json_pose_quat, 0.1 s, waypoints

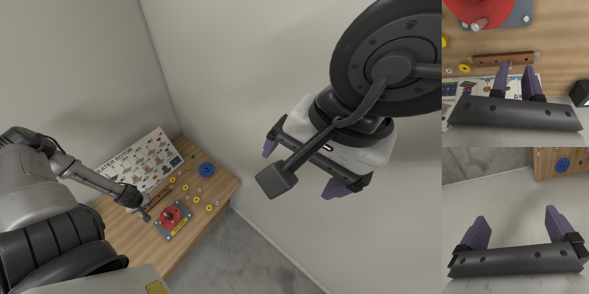R 379 27 742, 0 0 -100, 0 100 0, 94. L 86 450 156, 0 -1 -100, -97 26 0, 26. Base. Camera 213 47 961, 41 37 -83, 67 -74 0
{"right": {"position": [0.379, 0.027, 0.742], "rotation": [0.000, 0.000, 1.000, 0.000], "gripper": 0.094}, "left": {"position": [0.086, 0.450, 0.156], "rotation": [0.002, 0.609, -0.793, 0.003], "gripper": 0.026}, "base": [0.000, 0.000, 0.000]}

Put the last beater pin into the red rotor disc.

{"left": {"position": [0.093, 0.473, 0.137], "rotation": [0.001, 0.608, -0.794, -0.001]}}
